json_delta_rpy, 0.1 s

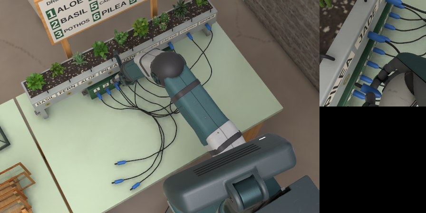R 674 118 117, 40 61 -68, -2 -74 -68, 1, tips 18 34 106, 19 56 108, 7 45 63. Base. Camera -135 363 1684, 36 -20 -91, -50 -87 -1

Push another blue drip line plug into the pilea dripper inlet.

{"arm": {"grip": 0.00, "thumb": {"thumb_x": -1.0, "thumb_y": -4.0, "thumb_z": 3.0}, "index": {"index_x": -1.0, "index_y": 3.0, "index_z": 3.0}, "middle": {"middle_x": 0.0, "middle_y": 1.2, "middle_z": -0.7}}}
